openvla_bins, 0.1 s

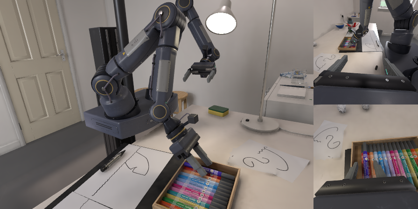R 153 197 615, 64 77 -10, -51 32 -80, 46. L 188 -120 919, -48 64 -59, -82 -10 56, 110. Camera 1179, -7 -94 -34

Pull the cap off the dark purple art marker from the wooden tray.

128 129 128 128 128 128 14 128 128 128 128 128 128 255
